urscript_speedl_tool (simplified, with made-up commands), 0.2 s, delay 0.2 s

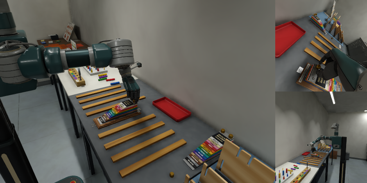R -18 501 828, 0 100 -1, 52 -1 -86, 12, tips 14 27 125, 17 63 126, 6 45 75, -10 41 66, -21 40 60. Base. Camera 598, 0 47 88, 100 0 0

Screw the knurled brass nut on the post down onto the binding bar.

speedl(in_tool([0.000, 0.000, 0.000, 0.00, 0.00, 0.00]), a=5)
rq_move(255)
set_thumb([0.015, 0.022, -0.004])
set_index([-0.008, -0.017, -0.004])
set_middle([0.000, 0.000, 0.000])
set_ring([0.000, 0.000, 0.000])
set_little([0.000, 0.000, 0.000])
set_base([0.000, 0.000, 0.00])
